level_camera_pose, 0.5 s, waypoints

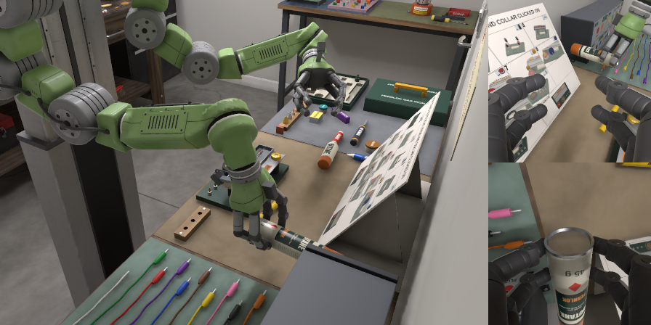R 47 584 624, 28 96 2, 53 -17 83, 36, tips 19 -26 146, 18 26 146, -18 27 146, -18 -27 146. L 188 453 918, 2 34 -94, -100 0 -2, 51, tips 19 34 146, 18 -33 146, -18 -33 146, -18 33 146. Base. Camera 1551, 0 56 83, 100 -1 0
R512646406528596502553483583036t500500500i500500500m500500500r500500500 L547613480502534406400500498051t500500500i500500500m500500500r500500500 B500500500

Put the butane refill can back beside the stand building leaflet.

R530659399528596502553483583022t500538479i500447466m501448467r500552468 L547613480501534406400500498051i500499500 B500501500
